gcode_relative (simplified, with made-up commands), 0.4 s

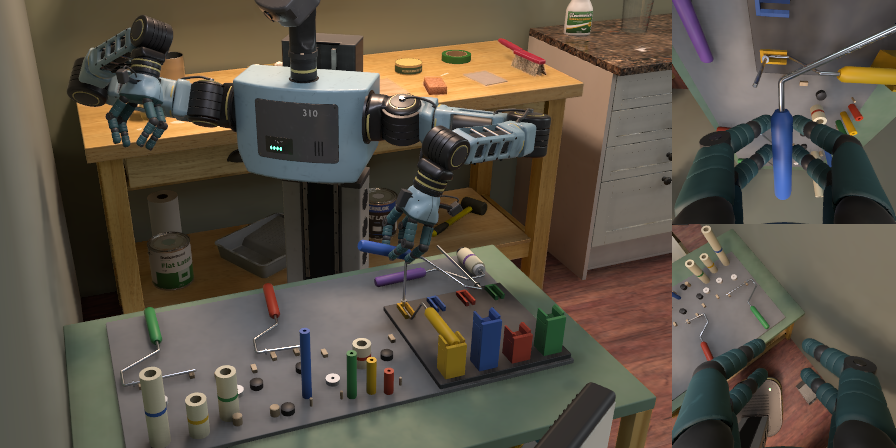R 382 -262 341, 53 -3 -85, -5 -100 0, 37, tips 19 -27 131, 19 27 131, -19 27 131, -19 -27 131. L 426 300 180, 23 -34 -91, 81 59 -1, 16, tips 19 14 130, 19 -18 130, -19 -18 130, -19 14 130. Base. Camera 1762 555 950, -85 -24 -46, -27 96 -1

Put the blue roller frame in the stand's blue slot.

T1 G91 G1 X0.0 Y0.3 Z0.1
T2 G91 G1 X4.3 Y22.7 Z3.9 A-10.4 B2.7 C12.3 S1.3
